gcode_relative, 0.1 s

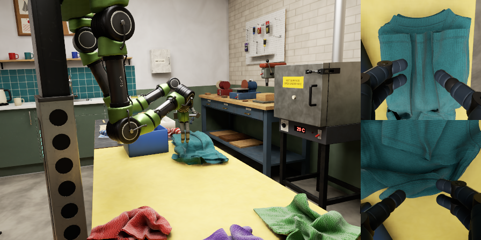R 441 -84 909, 0 0 -100, -40 -92 0, 40, tips 0 -29 145, 12 28 147, -12 28 146. L 601 147 941, 0 0 -100, 89 -46 0, 36, tips 0 27 145, 12 -26 146, -12 -26 147. Base. Camera -231 -1195 1227, 50 85 -17, 86 -51 -4

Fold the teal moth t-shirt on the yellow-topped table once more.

T1 G91 G1 X-2.6 Y1.8 Z1.5 A0.0 B0.0 C0.0 S41.1
T2 G91 G1 X0.0 Y0.0 Z0.0 A0.0 B0.0 C0.0 S36.5
